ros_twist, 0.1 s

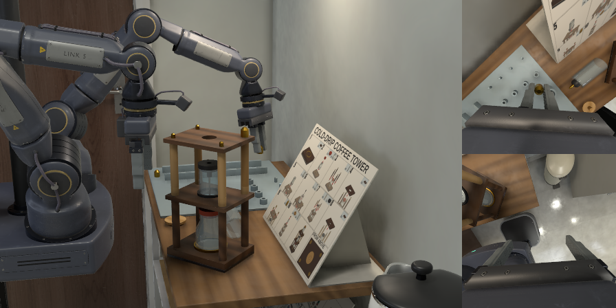R 241 -335 293, 0 0 -100, -20 -98 0, 110. L 603 180 180, 12 -13 -98, -72 -70 0, 18. Base. Camera 172 -1631 712, 18 94 -28, 98 -19 -1

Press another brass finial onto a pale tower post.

right_twist: {linear: {x: 0.000, y: 0.000, z: 0.000}, angular: {x: 0.00, y: 0.00, z: 0.00}}
right_gripper: {position: 0.110}
left_twist: {linear: {x: -0.084, y: -0.177, z: 0.134}, angular: {x: 0.02, y: -0.03, z: 0.02}}
left_gripper: {position: 0.009}
cmd_vel: {linear: {x: 0.000, y: 0.000}, angular: {z: 0.00}}
